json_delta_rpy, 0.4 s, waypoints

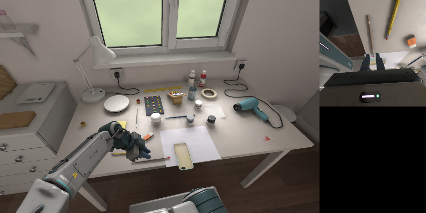R 348 122 813, -3 -56 -83, 100 -5 0, 17. Base. Head -11 42. Camera 5 134 1421, 72 -14 -67, -20 -98 0

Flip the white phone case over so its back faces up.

{"arm": {"position": {"x": -1.2, "y": 0.0, "z": 3.6}, "rotation": {"roll": 0.0, "pitch": 0.1, "yaw": 0.0}}, "base": {"forward": -0.1, "left": 0.0, "turn_left": 0.0}}
